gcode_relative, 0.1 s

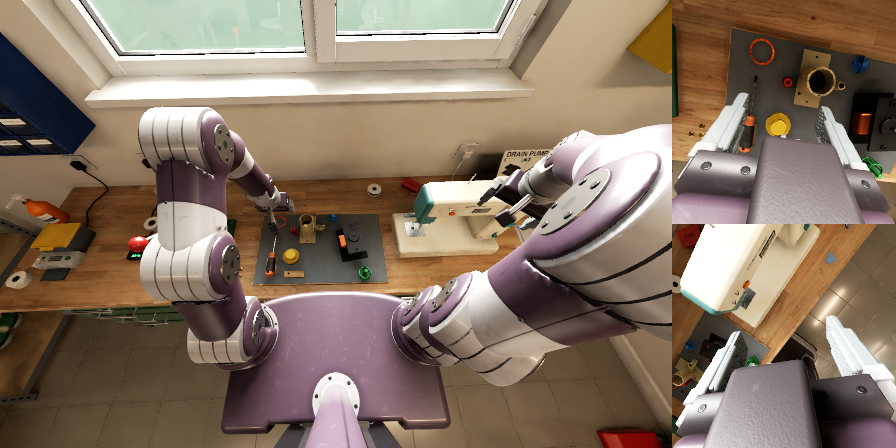R 303 -410 441, 24 -21 -95, -68 -73 -1, 94. L 464 188 228, 32 0 -95, 1 -100 0, 79. Base. Camera 10 -2 883, 52 -1 -86, -2 -100 0

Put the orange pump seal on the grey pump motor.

T1 G91 G1 X0.5 Y-0.2 Z-0.1
T2 G91 G1 X13.2 Y8.1 Z-20.3 A-0.2 B-0.1 C0.9 S79.0
